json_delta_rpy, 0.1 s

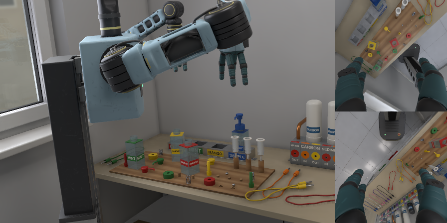R 411 -18 1256, 0 0 -100, 0 100 0, 112, tips 19 -66 131, 19 66 131, -19 66 131, -19 -66 131. L 301 377 1258, 0 0 -100, 0 -100 0, 112, tips 19 66 131, 19 -66 131, -19 -66 131, -19 66 131. Base. Camera 51 -1270 1482, 11 96 -24, 99 -14 -8

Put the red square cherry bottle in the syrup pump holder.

{"base": {"forward": 3.4, "left": 4.5, "turn_left": -2.2}}
